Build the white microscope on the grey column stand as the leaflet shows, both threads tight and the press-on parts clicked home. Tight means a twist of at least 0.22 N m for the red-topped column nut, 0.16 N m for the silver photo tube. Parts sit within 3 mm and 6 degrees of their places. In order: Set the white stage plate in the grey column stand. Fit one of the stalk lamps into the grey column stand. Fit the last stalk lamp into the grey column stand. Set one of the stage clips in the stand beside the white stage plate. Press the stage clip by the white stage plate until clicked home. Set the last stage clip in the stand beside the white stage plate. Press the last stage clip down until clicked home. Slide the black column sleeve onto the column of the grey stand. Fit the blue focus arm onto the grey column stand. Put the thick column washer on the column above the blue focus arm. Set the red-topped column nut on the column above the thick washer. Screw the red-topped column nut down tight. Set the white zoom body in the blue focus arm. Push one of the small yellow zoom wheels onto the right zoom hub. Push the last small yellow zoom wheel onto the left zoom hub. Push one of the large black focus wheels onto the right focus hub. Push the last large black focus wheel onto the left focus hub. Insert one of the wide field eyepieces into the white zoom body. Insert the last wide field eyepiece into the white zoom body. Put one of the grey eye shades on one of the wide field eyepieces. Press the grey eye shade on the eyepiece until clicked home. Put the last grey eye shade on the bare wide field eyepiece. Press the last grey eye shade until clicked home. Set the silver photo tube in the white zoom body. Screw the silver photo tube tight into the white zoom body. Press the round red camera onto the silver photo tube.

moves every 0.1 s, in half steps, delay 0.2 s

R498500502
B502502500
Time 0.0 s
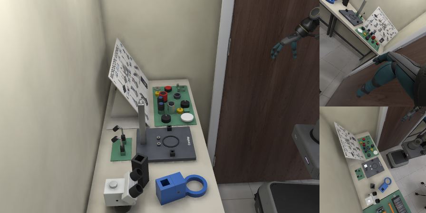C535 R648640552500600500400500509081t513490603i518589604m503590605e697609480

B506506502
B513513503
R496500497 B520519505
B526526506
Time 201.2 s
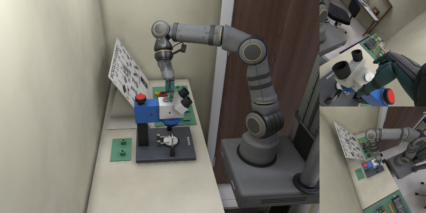C535 R511632464502600499507499400058t513490603i513585605m505537563e578593465

R484470615500542500500t500513500
R481466641500554500500t500506500i500493499
R480470657502566500500t500506500i500496500
R482482661502572500500t500505500i500495500
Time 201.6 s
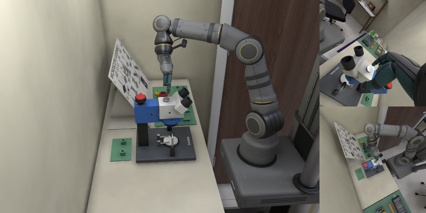C535 R508628481502600499485499401034t513508604i513572605m505537563e576596472

R482496661502576500500t500501500i500499500
R482514661502580500500t501510499i501488499m500500499
R480534657502582500500t500501500i500497500m500500499
R481552653504584501500t501511499i501489499
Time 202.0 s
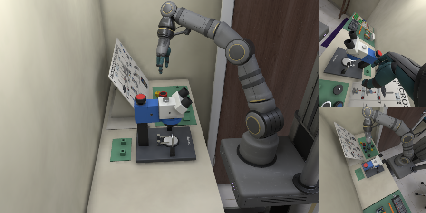C535 R505626506501600499449500414029t513511604i513568605m505537562e571604484

R483572645504584501500t499497500i499503500m500500501
R482588637504582501500m500500501
R485606623502578500500
R485620609502574500500
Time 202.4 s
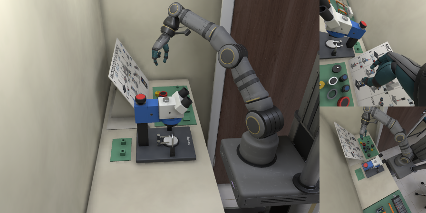C535 R502635533501600499413501450020t513517604i513562605m505537562e570611492

R488632593504570503500i500501500
R489642577504564503500
R493648558504556503500
R494644540502546500500
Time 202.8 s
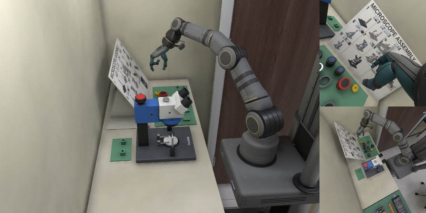C535 R500657551501600499400501492026t512513604i512565605m505537563e572613494

R496620522502532500500
R499588508502520500500
R498548500
R500520498
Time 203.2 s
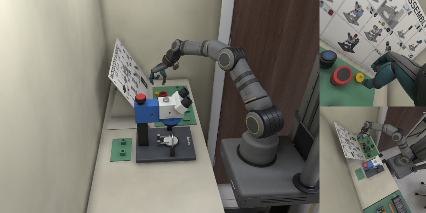C535 R499680558500600499402500518026t512513604i512565605m505537563e571616496

hold
hold
hold
hold
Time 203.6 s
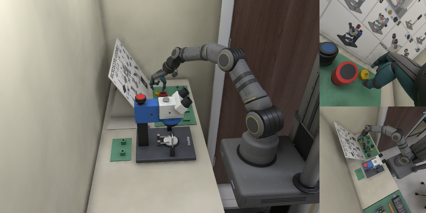C535 R499685558500600500402500521026t512513604i512565605m505537563e571616496

hold
hold
R498500498
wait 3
R500512500
R500524500
R500534500
R500534498
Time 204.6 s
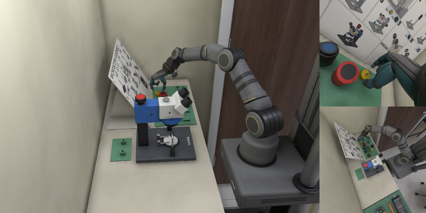C535 R499686558500600500402500521026t512513604i512565605m505537563e571617496

R500522498
hold
R498502500
Rt500503500i500497500
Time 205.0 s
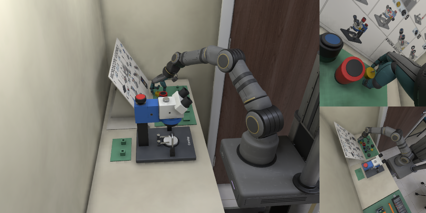C535 R499691558500600500402500521026t512513604i512565605m505537563e571618497

Rt500509500i500492500
Rt500504500i500495500
Rt501505500i501495500m500500499
Rt500500501i500499500m500500499
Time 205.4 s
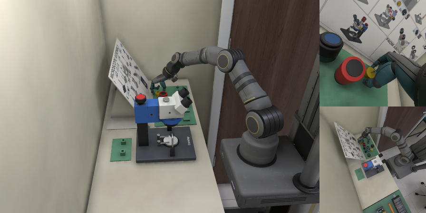C535 R499691558500600500402500521018t512518604i513560605m505537563e571618498

Rt500503500i500496500m499500500
Rt500504500i500501500m500500501
Rt500505500i500501500
Rt501505499i501494499m501500500
Rt501510498i502486497m500500497
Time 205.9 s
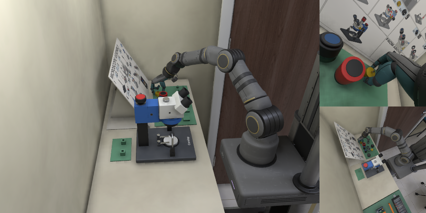C535 R499691558500600500402500521016t513520605i513561605m505536563e571618498

Rt501514496i502481495
Rt501515496i502483495m500500497
Rt501517495m500500497
Ri502484495
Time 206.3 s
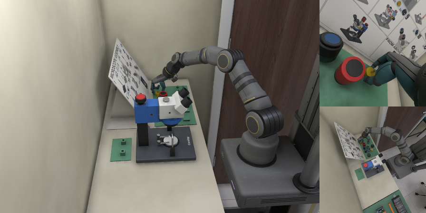C535 R499691558500600500402500521014t513521605i513557605m505537560e571618498

Rm500500497
hold
hold
R499466496506498499500m500500498
R498432489512498500500
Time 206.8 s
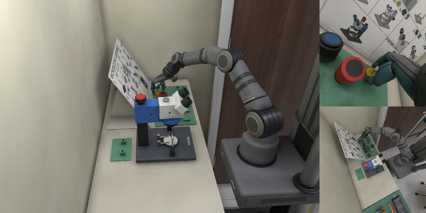C535 R499691558500600500402500521013t513521604i513558605m505537556e571618498

R496388469522496500500
R492368446531494500500m500501498
R488356424537494499500
R487360408541494500500
